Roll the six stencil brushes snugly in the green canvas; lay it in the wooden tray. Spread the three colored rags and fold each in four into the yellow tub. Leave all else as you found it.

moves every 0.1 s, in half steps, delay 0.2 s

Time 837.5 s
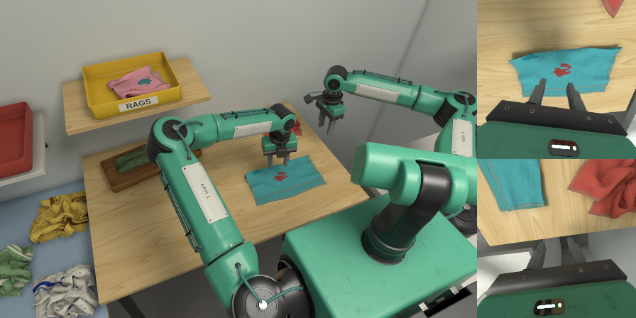C548 R587704473502600493462508592045e669650437 L540709433505600499599495516043e462629381

R511492511508500504500 L522510497502476506500
R506494508 L516506495502484504500
R502496502502500500500 L508502496500492502500
hold
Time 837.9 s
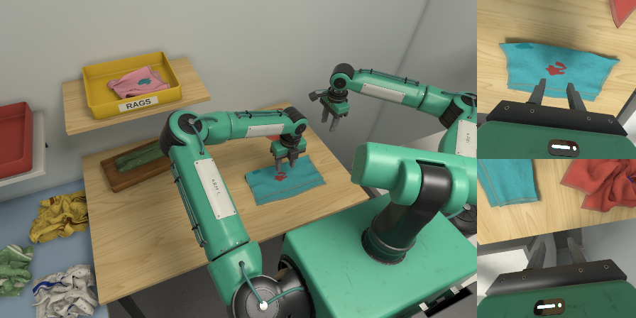C548 R590702476500600499462501592045e673650435 L545712432500600500593500536043e470628385

hold
hold
hold
hold
hold
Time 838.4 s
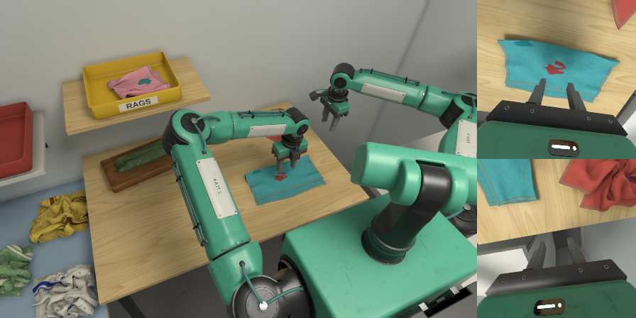C548 R590702477500600500462500592045e673650435 L546712432500600500592501538043e471628385

R498496496
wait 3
L498508496
L496522494e500510504
L494534494e498516504
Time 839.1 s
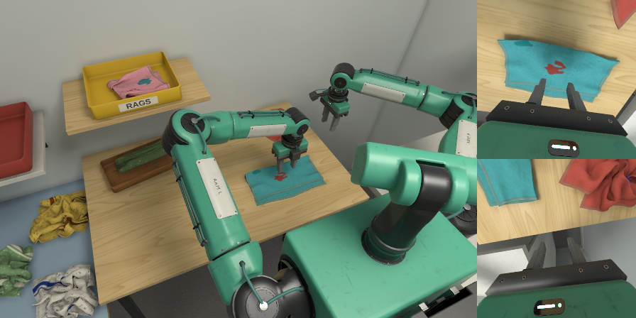C548 R590702477500600500462500592045e673650435 L546712432500600500592500538043e471628385

Re498494500 L494540494500500498500e498522506
L494544494
L496540496
L498530496
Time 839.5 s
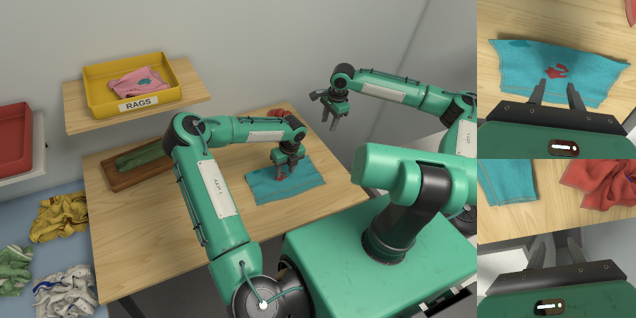C548 R590702477500600500462500592045e673650435 L545720432500600500592500538043e471630386

L500518498502500500500
L500510496
hold
L498498498
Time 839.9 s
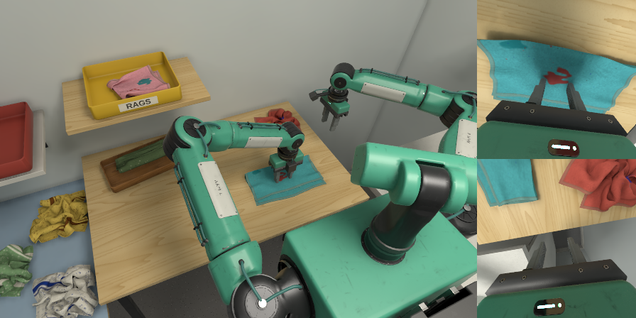C548 R590702477500600500462500592045e673649435 L545727432500600500592500538043e471634387

hold
hold
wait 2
L500502496
L500504496
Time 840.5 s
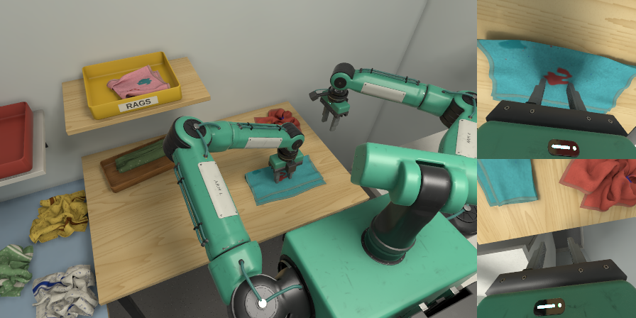C548 R590702477500600500462500592045e673649435 L545727432500600500592499538043e471635387

L500504498
L498504498
hold
hold
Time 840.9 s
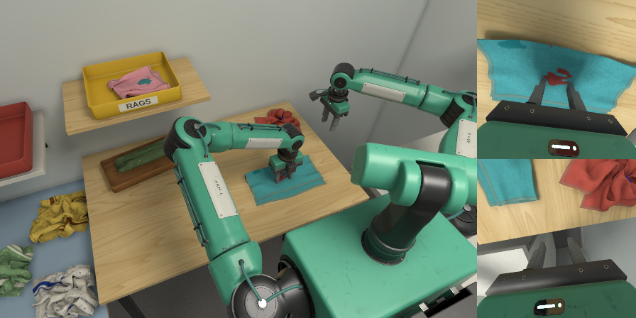C548 R590702476500600500462500592045e673649435 L545727431500600500592500538043e471635387

hold
L500504498500500500497
L500504498498500502500
L498504498498500502497
hold
L498504496500500502497
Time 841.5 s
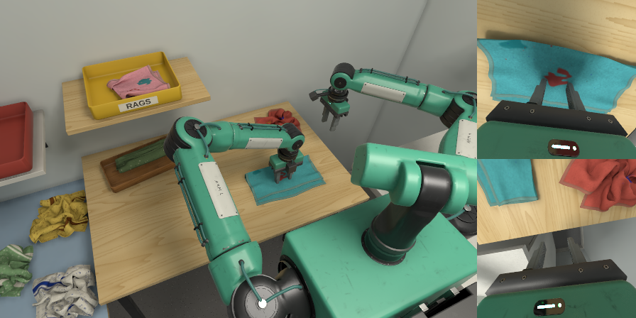C548 R590702476500600500462500592045e673649435 L545727432500600500592500538040e472635388

hold
L498504496500500500497
hold
L498502496500500502497
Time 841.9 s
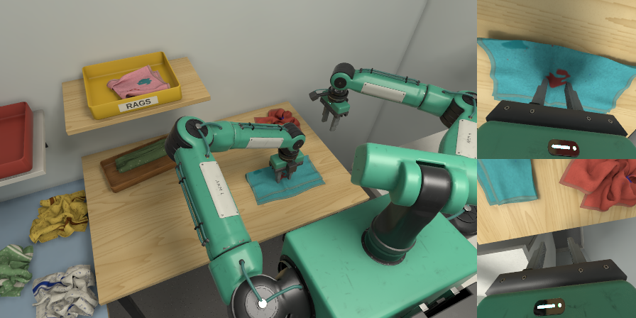C548 R590702476500600500462500592045e673649435 L545727432499600500592501538035e472635388

L498504496
L498504496500500500497
hold
L498504496498500502497
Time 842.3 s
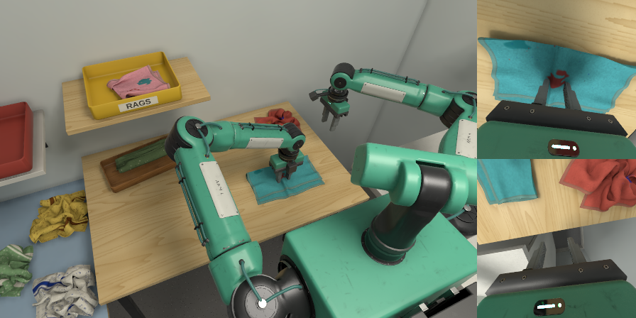C548 R590702476500600500462500592045e673649435 L545727432499600500592501539030e472635388

hold
L498504496500500500497
hold
L498504496500500500497
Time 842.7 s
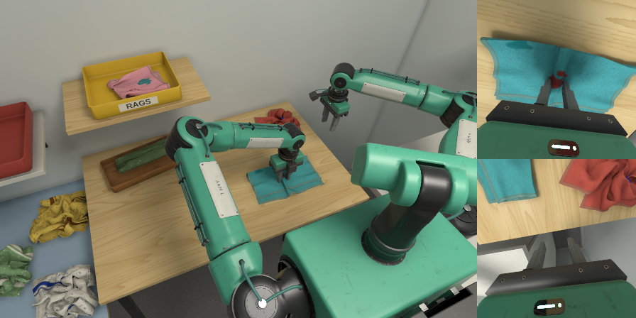C548 R590702476500600500462500592045e673649435 L545727432499600500592501539024e472635388

L498504496
L498504496498500502497
hold
L498504496500500500497
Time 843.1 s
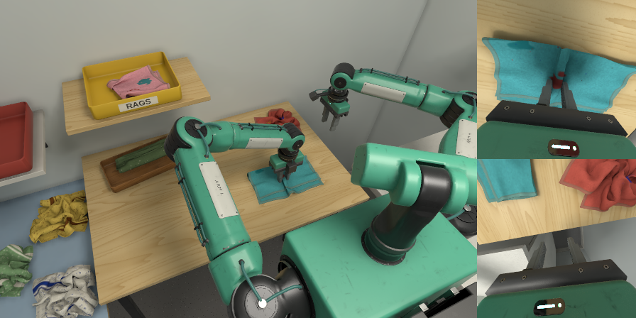C548 R590702476500600500462500592045e673649435 L545727432500600500592500539019e472635388

hold
L498504496500500500497
hold
L498504496500500502497
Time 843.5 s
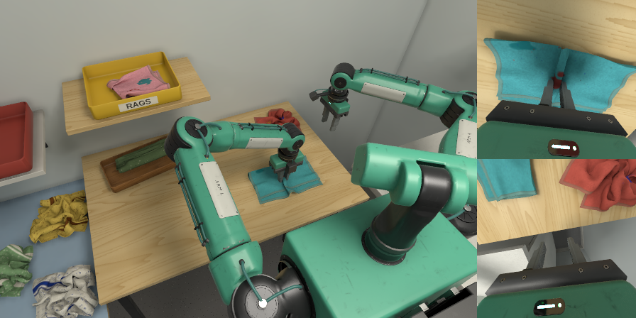C548 R590702476500600500462500592045e673649435 L545727432500600500592500539014e472635388

hold
hold
hold
hold
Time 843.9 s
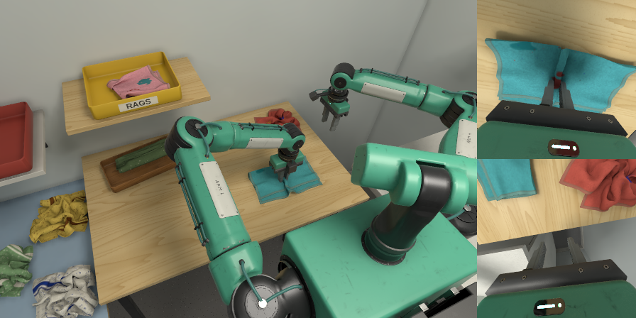C548 R590702476500600500462500592045e673649435 L545727432499600500592501539012e472635388

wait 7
L498504496498500500531
hold
L500502496500500500500
hold
hold
hold
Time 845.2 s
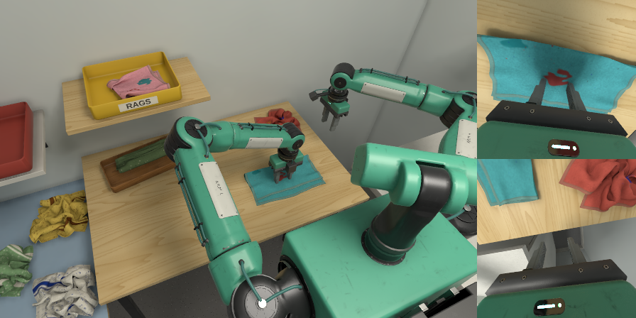C548 R590702476500600500462500592045e673649435 L545727432499600500592501539042e472635388

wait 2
L500496498
L500494496
L502494498
L504494498
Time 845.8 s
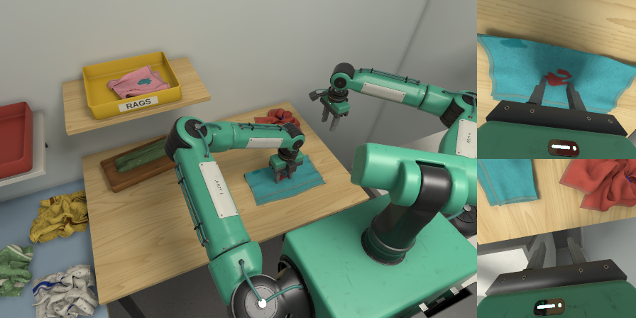C548 R590702476500600500462500592045e673649435 L545727432499600500592501539043e472635388

L506496500
L506500500
hold
hold
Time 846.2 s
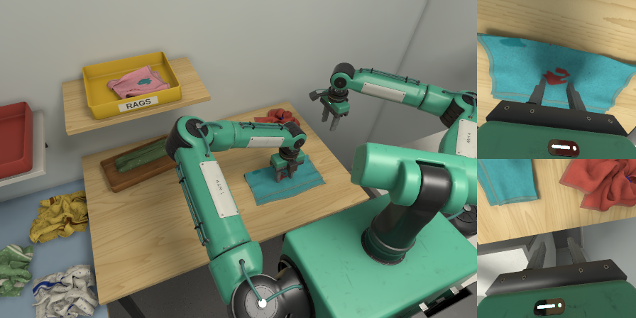C548 R590702476500600500462500592045e673649435 L546726432499600500592501539043e473635388

hold
L500498500500502500500
L502500500
L502500500
hold
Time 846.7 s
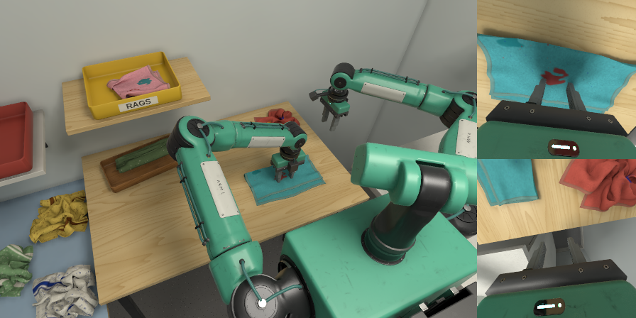C548 R590702476500600500462500592045e673649435 L546727432499600499593501538043e473635388

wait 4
L500498498
hold
hold
hold
L500500496
L500502496
L500504498
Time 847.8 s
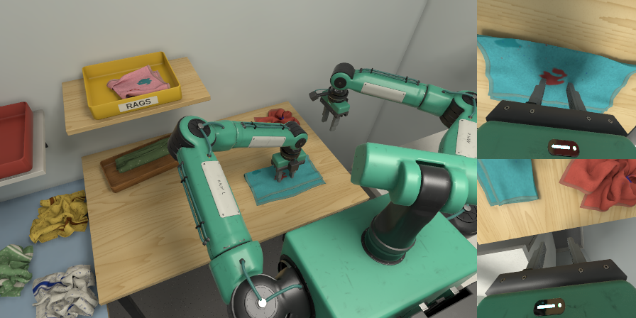C548 R590702477500600500462500592045e673649435 L547727433499600499593501538043e474635389

L500504498
hold
hold
hold
hold
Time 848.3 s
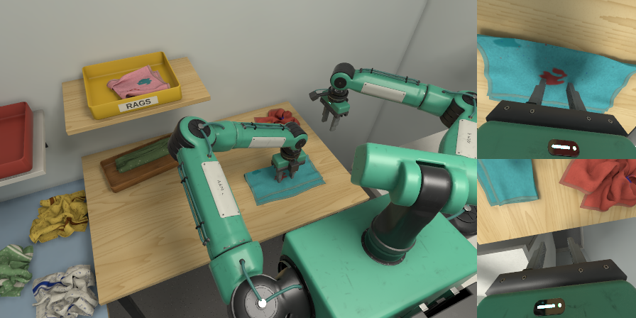C548 R590702476500600500462500592045e673649435 L547727433499600500593501538042e474636389

L498504496500500500497
L498504496500498498500
L498504498500498498497
hold
L498504496500500500497
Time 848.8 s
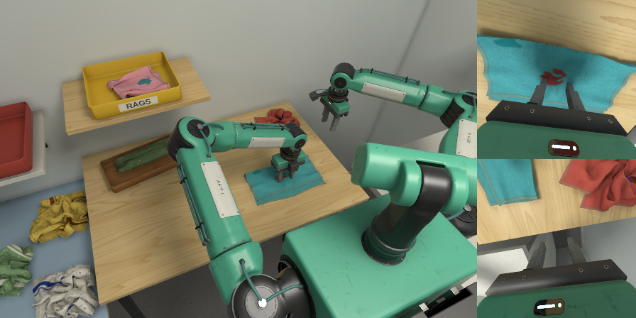C548 R590702476500600500462500592045e673649435 L547727433500600500592500539037e473636388

hold
L500504496500500500497
hold
L498504498500500500497
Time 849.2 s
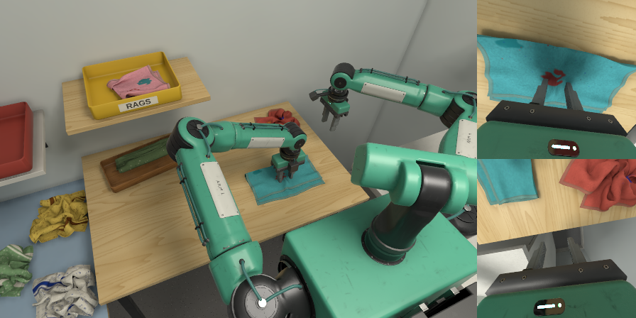C548 R590702476500600500462500592045e673649435 L547727433500600500592500539032e473636388

hold
L498504496500500500497
hold
L498504496500500500497
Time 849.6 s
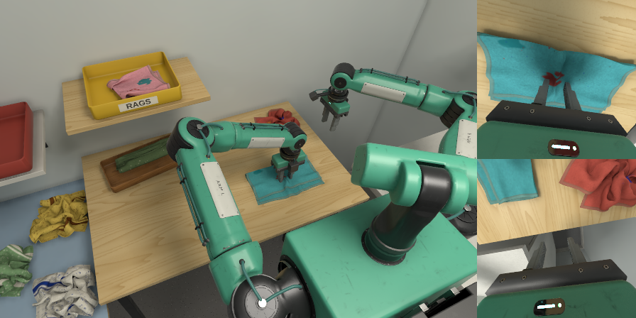C548 R590702476500600500462500592045e673649435 L547727433501600500592500539028e473636388

hold
L498504498500500502497
hold
L498504496500500500497
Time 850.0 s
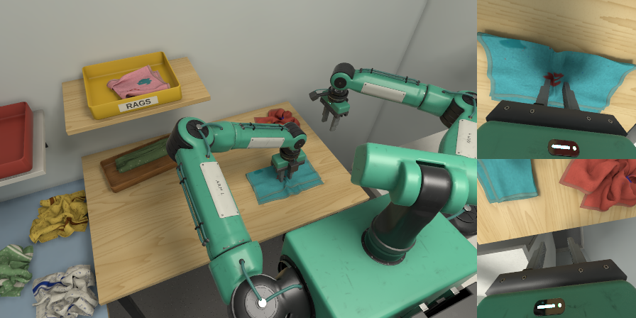C548 R590702476500600500462500592045e673649435 L547727433501600500592499538023e473636388

hold
L498504496500500500497
hold
L498504496498500502497
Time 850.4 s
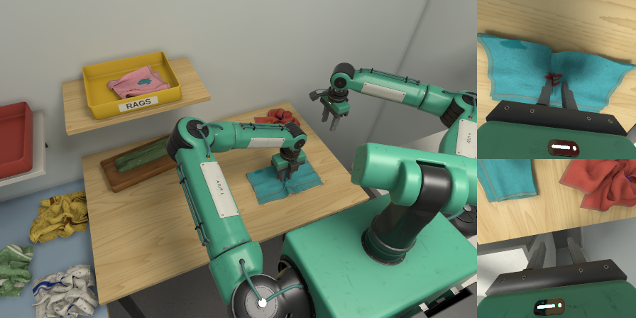C548 R590702477500600500462500592045e673649435 L547727433501600500592499538018e473636388

hold
L498504498500500500497
hold
L498504496500500500497
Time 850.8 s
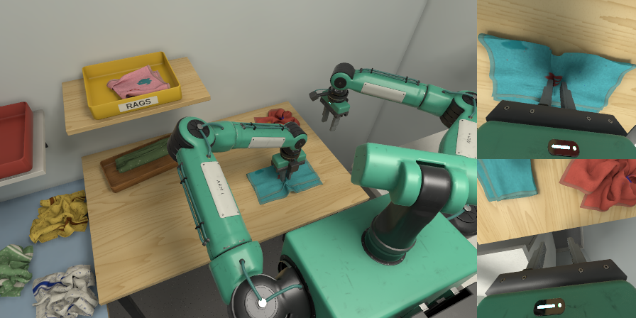C548 R590702476500600500462500592045e673649435 L547727433500600500592500538013e473636389

hold
L498504496500500500497
hold
L498504496500500502497
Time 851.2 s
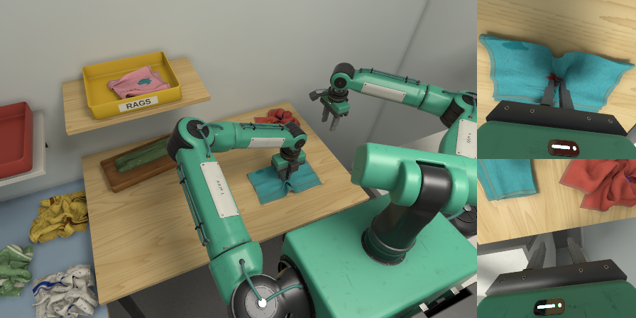C548 R590702476500600500462500592045e673649435 L547727433501600500592499538008e473636388

hold
L498504498
hold
hold
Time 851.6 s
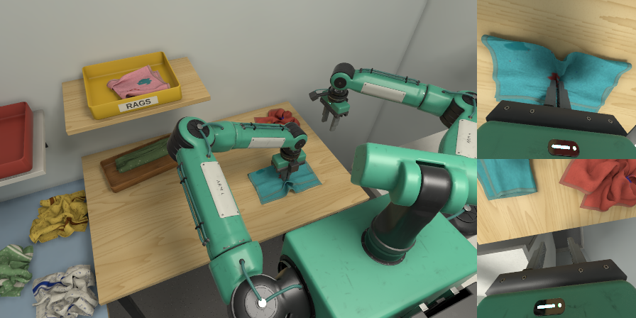C548 R590702476500600500462500592045e673649435 L547727432500600500592500538003e473636389

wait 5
L498496498
L498488498
L498478498
L498470496
L500468496
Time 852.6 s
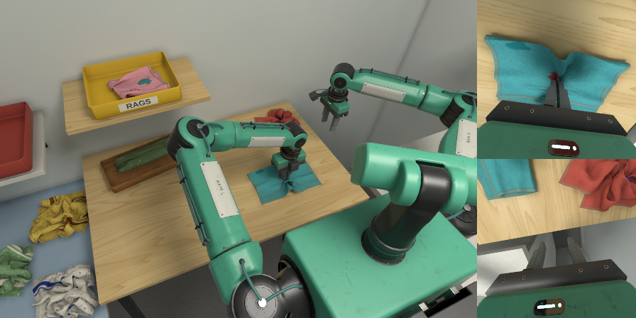C548 R590702477500600500462500592045e673649435 L547726433500600500592500538003e473636388

L500468498
L500468498500500498500
L498468498
L498470496
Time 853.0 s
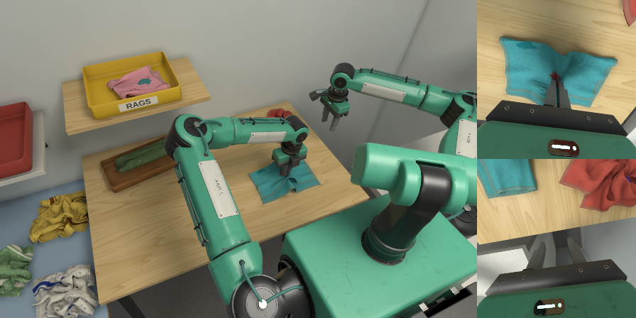C548 R590702476500600500462500592045e673649435 L547719433500600500592500538003e472633387

L498472498e504484496
L498478498e504488498
L500484498
hold
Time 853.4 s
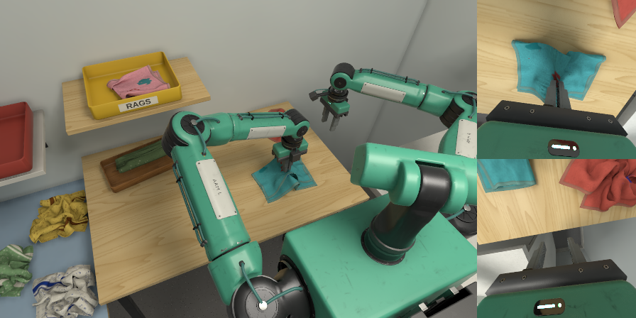C548 R590702476500600500462500592045e673649435 L547713433500600500592500538003e471629386

hold
hold
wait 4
R500492496 L498492496
R500484496e498490502 L498484496e502490502
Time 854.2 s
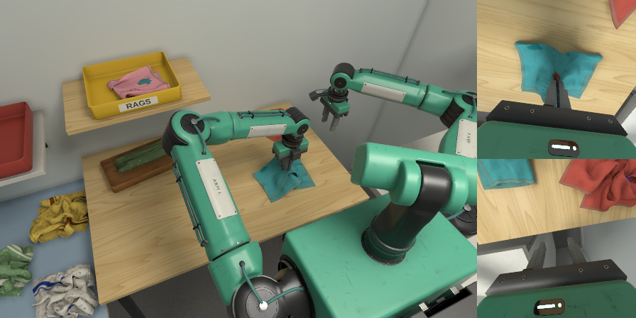C548 R590702477500600500462500592045e673649435 L547712433501600500592500538003e471628385

R500476498e498478502 L500476498e502480504
R498468498e496470502 L500470498e504474504
R498462496e496466502 L500464496e502470502
R498454496e496462502 L498454496e500464500
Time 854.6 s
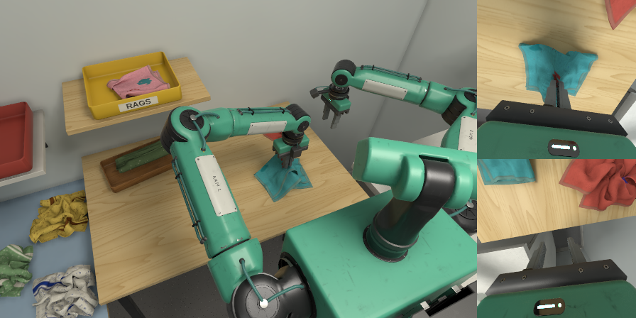C548 R590698477500600500462500592045e673647435 L547708433501600500592500538003e471625385

R500446498e496458502 L498446498e500460500
R500452498e496460502 L498452498e502462502
R498456496e496460502 L500456496e502464502
R498462496e496464502 L500462496e502468504
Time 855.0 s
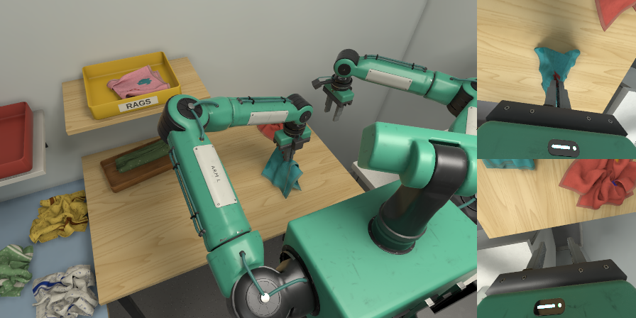C548 R590688477500600500462500592045e673638434 L547698433501600500592499538003e471617385

R498460498e496462502 L498460498e502466504
R500458498e496460502 L498458498e502462504
R500456496e498458502 L500456496e502462502
R500454496e496460502 L500456496e502462502
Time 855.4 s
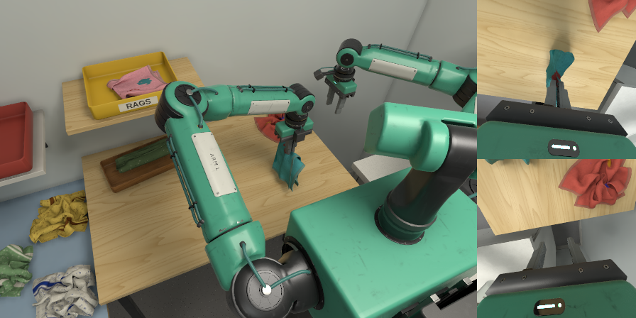C548 R590680477500600500462500592045e673629435 L547690433500600500592500538003e471608385

R498456496e496462502 L498458496e502464502
R498460498e496462502 L498460498e502466502
R498464498e496466502 L498464498e502470504
R500460496e496464502 L500460496e502466504
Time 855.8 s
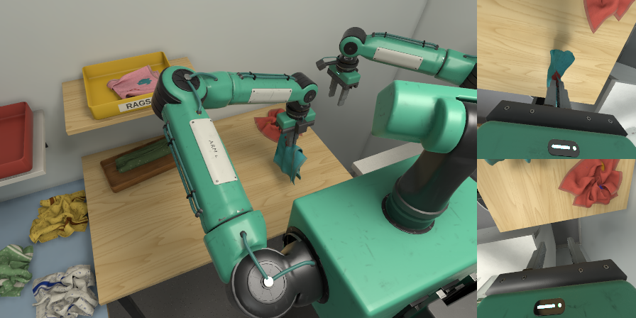C548 R590671476500600500462500592045e673620434 L547681433500600500592500538003e471599385

R500456496e496460502 L500458496e502462504
R500454496e496458502 L500454496e502460502
R498458496e496460502 L498458496e502464502
R498456496e496462502 L498456496e500466502
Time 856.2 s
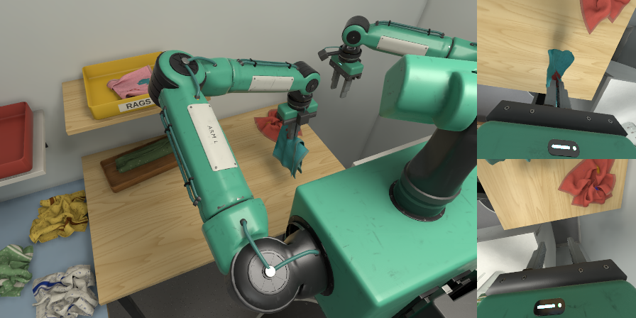C548 R590662477500600500462500592045e673612434 L547672433500600500592500538003e471590385

R498458498e496462502 L498458498e502466504
R500458498e496460502 L498458498e502464504
R500454496e496458502 L500456496e502462502
R500454496e496460502 L500456496e502464502
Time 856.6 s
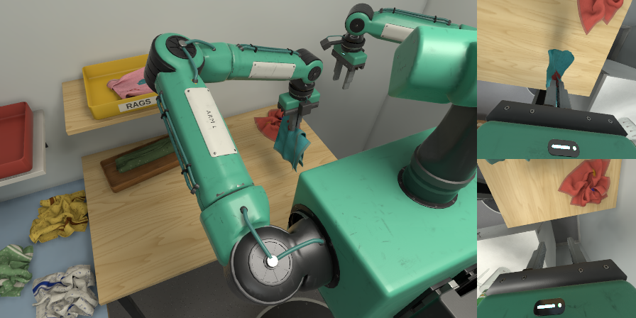C548 R590653477500600500462500592045e673603434 L547663433500600500592500538003e471581385

R498458496e496464502 L500460496e502466502
R498462496e496466502 L498462496e502468504
R498460496e496462502 L498460496e502466504
R498456498e496460502 L498456498e502464504
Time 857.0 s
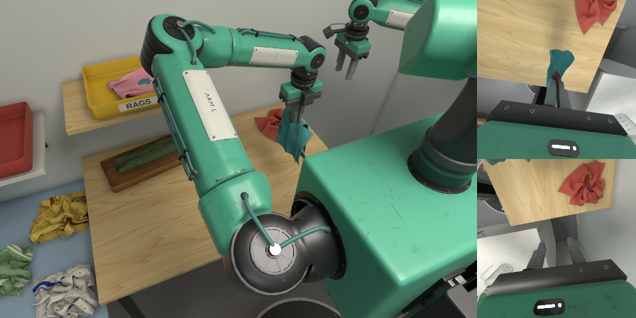C548 R590644476500600500462500592045e673594434 L547655433501600500592500538003e471573385

R498456496e496460502 L500456496e502462504
R500456496e496458502 L500456496e502462504
R500460496e496458502 L498462496e502462504
R498468496e496464502 L498470496e504468504
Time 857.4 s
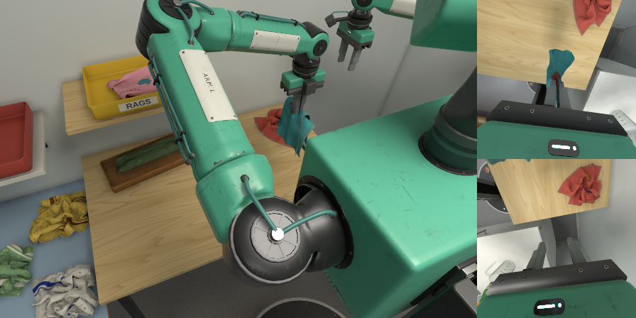C548 R590636476500600500462500592045e673585435 L547646433501600500592500538003e471564385

R498478496e496476502 L498478496e502480504
R500484498e496488502 L500484498
hold
hold
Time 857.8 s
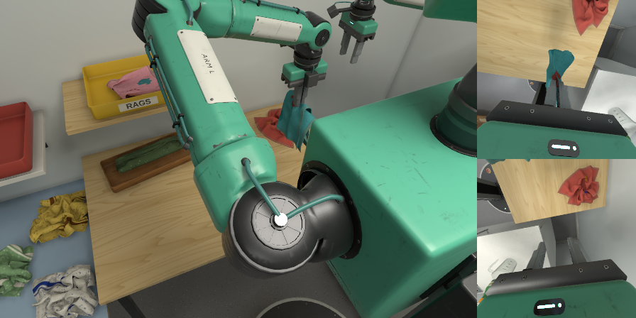C548 R590630476500600500462500592045e673577435 L547640433500600500592500538003e471556385

R498496496 L498496496
hold
hold
hold
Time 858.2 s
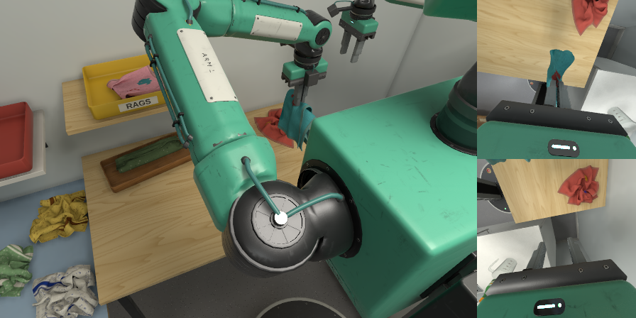C548 R590630477500600500462500592045e673577434 L547640433501600500592500538003e471556385

hold
hold
hold
hold
